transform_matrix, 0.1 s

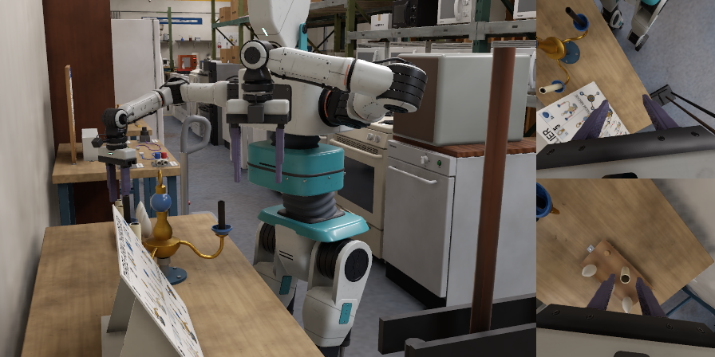R 381 -454 133, 0 0 -100, 27 -96 0, 49. L 380 260 329, 0 0 -100, -71 71 0, 78. Base. Camera 1129 1210 597, -62 -76 -22, -77 63 0
right matrix: 0.964 0.266 0.002 0.381 0.266 -0.964 0.000 -0.454 0.002 0.000 -1.000 0.133; gripper: 0.049
left matrix: -0.708 -0.706 0.002 0.380 -0.706 0.708 -0.001 0.260 0.000 -0.002 -1.000 0.329; gripper: 0.078
base: 0.000 0.000 0.000

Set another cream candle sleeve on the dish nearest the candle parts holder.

right matrix: 0.964 0.266 0.002 0.381 0.266 -0.964 0.000 -0.454 0.002 0.000 -1.000 0.128
left matrix: -0.708 -0.706 0.002 0.380 -0.706 0.708 -0.002 0.259 0.000 -0.003 -1.000 0.329
